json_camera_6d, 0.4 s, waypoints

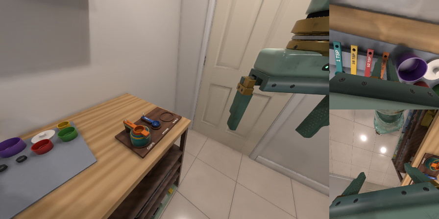R 188 29 199, 0 83 55, -99 -8 13, 110. L -693 177 405, 1 83 55, 67 -41 61, 14. Base. Camera 413, 0 -83 -55
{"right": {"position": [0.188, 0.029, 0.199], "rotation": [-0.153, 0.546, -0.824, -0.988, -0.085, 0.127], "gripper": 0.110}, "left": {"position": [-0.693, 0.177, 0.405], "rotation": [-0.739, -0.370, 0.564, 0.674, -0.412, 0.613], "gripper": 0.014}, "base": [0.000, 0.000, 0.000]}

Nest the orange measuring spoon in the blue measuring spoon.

{"right": {"position": [0.188, 0.029, 0.199], "rotation": [-0.153, 0.546, -0.824, -0.988, -0.085, 0.127], "gripper": 0.110}, "left": {"position": [-0.693, 0.161, 0.395], "rotation": [-0.738, -0.371, 0.564, 0.675, -0.412, 0.612], "gripper": 0.000}, "base": [0.000, 0.000, 0.000]}
